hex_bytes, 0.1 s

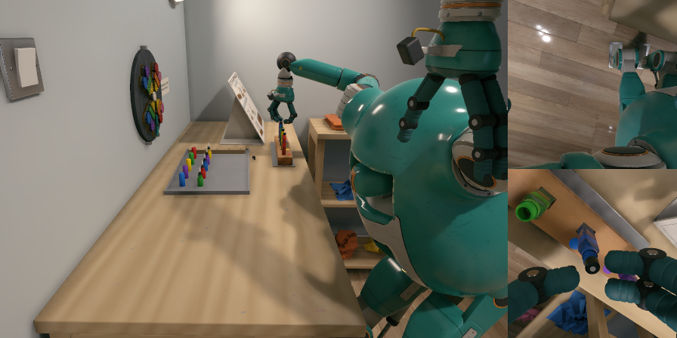R 112 328 1400, -3 100 9, -70 -9 71, 17, tips 0 -18 130, 12 16 130, -12 16 130. L 238 132 433, 0 100 0, -25 0 97, 126, tips 0 75 145, 12 -74 147, -12 -74 147. Base. Camera 441, 0 35 94, 100 0 0

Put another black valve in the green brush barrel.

86A8207B58707B07BCDD5800800800800800800800800800800800800800800800000800800800800800800800800800800800800
